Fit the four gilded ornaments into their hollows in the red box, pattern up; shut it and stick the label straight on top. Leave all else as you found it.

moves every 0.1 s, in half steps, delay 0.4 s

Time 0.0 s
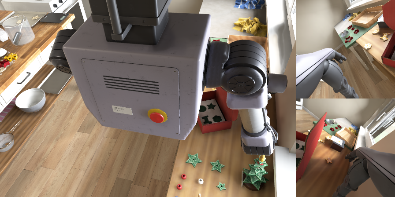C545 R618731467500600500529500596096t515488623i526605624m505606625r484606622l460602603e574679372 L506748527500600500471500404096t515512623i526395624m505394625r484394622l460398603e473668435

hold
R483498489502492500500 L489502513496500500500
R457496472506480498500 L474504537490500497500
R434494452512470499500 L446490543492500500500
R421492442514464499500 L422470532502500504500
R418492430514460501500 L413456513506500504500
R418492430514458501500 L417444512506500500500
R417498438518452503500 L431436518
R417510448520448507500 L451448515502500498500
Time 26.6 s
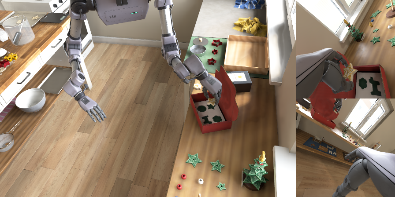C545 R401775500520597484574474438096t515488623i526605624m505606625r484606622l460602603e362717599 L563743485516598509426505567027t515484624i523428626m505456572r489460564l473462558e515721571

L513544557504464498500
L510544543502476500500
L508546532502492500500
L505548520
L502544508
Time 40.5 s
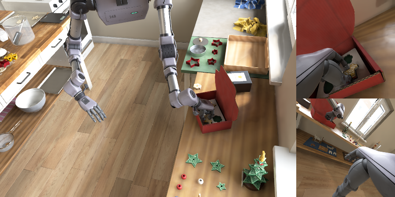C545 R401775500520596484574474438096t515488623i526605624m505606625r484606622l460602603e362717599 L557779483502600500404502473006t515467625i522437626m505456572r489460564l473462558e510713553

Lt500504500i500496500
Li500498500
Li500501500
Li500501500
hold
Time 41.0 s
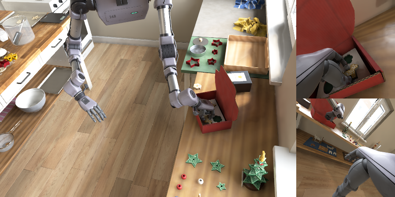C545 R401775500520596484574474438096t515488623i526605624m505606625r484606622l460602603e362717599 L557779484502600500404502473010t515471625i522434625m505456572r489460564l473462558e510713553

hold
L500474500
L500446502
L499430510t500502500m500500501r500500501l500500501
L501432524500498500500i500499500
L501448554498492500500t500505500i500496500l500500501
L504470584498486500500t501508500i501492500m500500501r500500501l500500501
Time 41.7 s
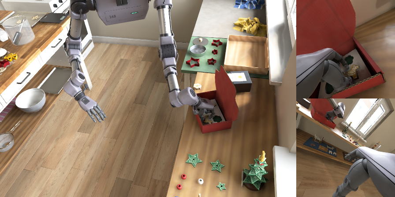C545 R401775500520596484574474438096t515488623i526605624m505606625r484606622l460602603e362717599 L557774484502600500404502473012t515473625i522434625m505456572r489460564l473462558e510713555

L503484604496482498500t500510500i501490500
L504488610496482498500t500511499i501489500
L504488610496482498500t500511499i501489500
L504488608496484500500
L506488608496482500500t500504500
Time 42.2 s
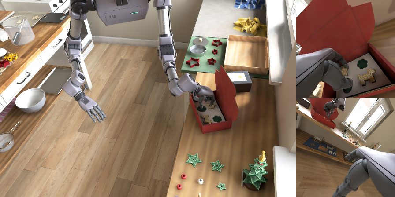C545 R401775500521596484574474438096t515488623i526605624m505606625r484606622l460602603e362717599 L558763496502600498406501467022t515479625i523428626m505456574r489460566l473462559e508719565

L510490607496480498500i500499500
L518494607496478498500
L531498604496478498500
L545502596496476498500
L557504589496474496500
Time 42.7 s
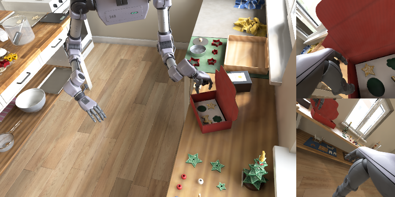C545 R401775500521596484574474438096t515488623i526605624m505606625r484606622l460602603e361717599 L559759524504600494412500453040t515492624i524416626m505456574r489460566l473462559e508726589

L568510582494472496500
L576516576492470496500
L581522566494470496500
L579528554494472496500
L568532534494476496500
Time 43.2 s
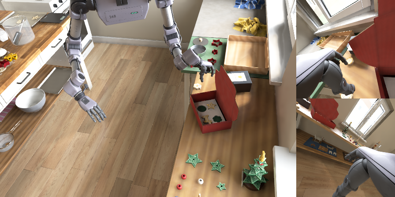C545 R401775500521596484574474438096t515488623i526605624m505606625r484606622l460602603e361717599 L571760551509599490426500433041t515492624i524415626m505456574r489460566l473462559e525724617

L549530517496482496500
L526520505498488498500
hold
L500500498
hold
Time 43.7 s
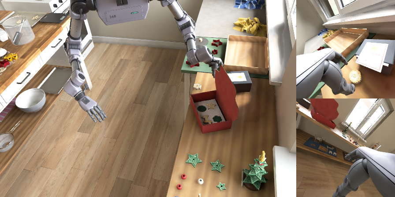C545 R401775500521596484574474438096t515488623i526605624m505606625r484606622l460602603e361717599 L588766563515598487441498419041t515492624i524415626m505456574r489460566l473462559e545714627

L500504500
L500526500
L500546500
L498552500
L498544500
L500538502
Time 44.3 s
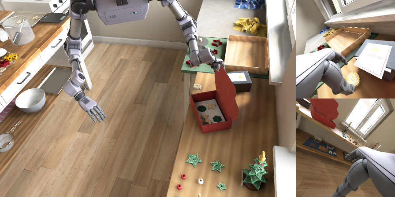C545 R401775500520596484574474438096t515488623i526605624m505606625r484606622l460602603e362717599 L590768563516598487444498417041t515492624i524415626m505456574r489460566l473462559e546714626

L500530500
L500518500
hold
hold
Lt500499500i500502500
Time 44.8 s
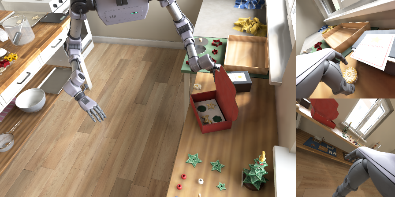C545 R401775500520596484574474438096t515488623i526605624m505606625r484606622l460602603e362717599 L590779563516598487444498417041t515492624i524415626m505456574r489460566l473462559e541717624

Lt500495500i499505500
hold
Li500505500
Lt500497500i500505500
Li500505500
Lt500501500i500501500
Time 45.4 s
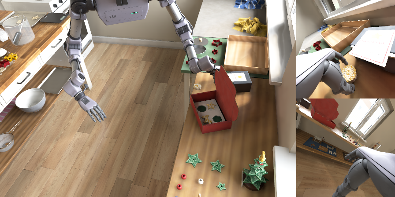C545 R401775500520596484574474438096t515488623i526605624m505606625r484606622l460602603e362717599 L590782563516598487444498417036t515489624i524419626m505456574r489460566l473462559e540718623

Lt500501500m500500499r500500499
Lt500499500l500500499
Li500502500
Lm500500499r500500499
Lt500498500
hold
L500496500i500502500
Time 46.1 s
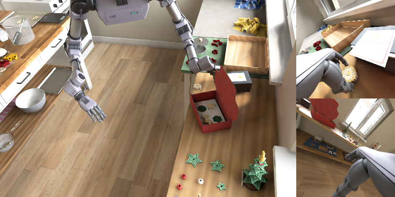C545 R401775500520596484574474438096t515488623i526605624m505606625r484606622l460602603e362717599 L590782563516598487444498417033t515487624i523423626m505456573r489460565l473462558e540718623

L500474500
L498452500
L496440500500506500500
L488438501500512500500l500500499
L476426505500522500500
L466416504500532500500
L456412498500540500500
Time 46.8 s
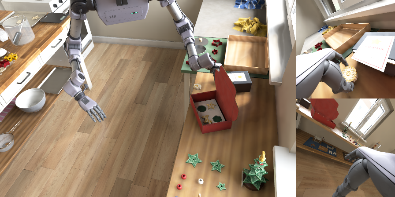C545 R401775500521596484574474438096t515488623i526605624m505606625r484606622l460602603e362717599 L590774563516598487443498418032t515487624i523424626m505456572r489460564l473462558e543715626

L449422487500542500500
L445440475500544500500
L446462467500544500500t501497500
L444480459500546500500i500502500
L441490449500548500500t500498500
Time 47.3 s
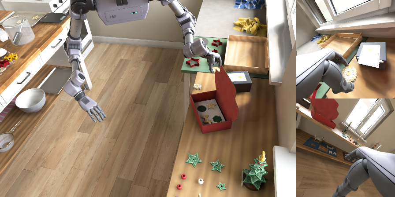C545 R401775500521596484574474438096t515488623i526605624m505606625r484606622l460602603e361717599 L582755563513598483424499435032t515487624i523424626m505456572r489460564l473462557e546710635

L441498441500546500500
L445504435500544500500
L456510430500546500500
L466514430498546500500
L478518429498546500500
